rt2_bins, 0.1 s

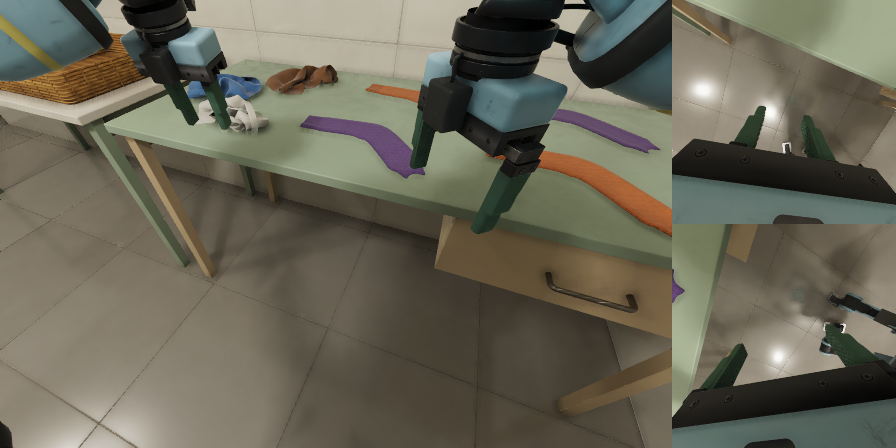R 508 -68 967, 1 -1 -100, -87 -49 0, 110. L 635 294 962, 17 -1 -98, -8 -100 0, 50. Base. Head 10 45. Camera 241 13 1156, 70 12 -71, 17 -99 0

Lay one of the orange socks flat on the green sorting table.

0 128 128 128 128 128 128 0 128 128 128 128 128 128 139 135 126 119 128 128
